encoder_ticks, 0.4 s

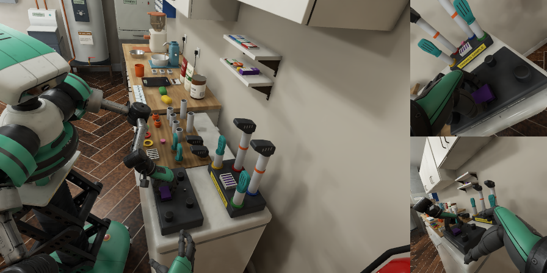R joints 47 42 -19 50 128 -95 -38, 515 -286 179, -35 82 -45, 71 55 45, 96, tips 15 -12 123, 21 106 124, 4 106 125, -13 107 122, -28 104 102. L joints 71 21 -82 107 31 -103 97, 464 -3 86, 1 1 -100, -94 -34 -1, 34, tips 15 -23 124, 24 -72 125, 6 -72 125, -10 -43 56, -22 -42 51. Torso joints 296. Base. Camera 551 -627 857, 6 80 -60, 99 2 12
2585,2522,1830,2620,3506,963,1615,96,15,-12,123,21,106,124,4,106,125,-13,107,122,-28,104,102,2851,2282,1119,3260,2403,879,3147,34,15,-23,124,24,-72,125,6,-72,125,-10,-43,56,-22,-42,51,296,0,0,2048

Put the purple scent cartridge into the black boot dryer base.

2588,2520,1829,2615,3505,962,1614,96,15,-12,123,21,106,124,4,106,125,-13,107,122,-28,104,102,2843,2282,1112,3254,2395,889,3150,19,17,-48,117,23,-59,122,5,-60,121,-11,-43,56,-21,-41,51,296,0,0,2048
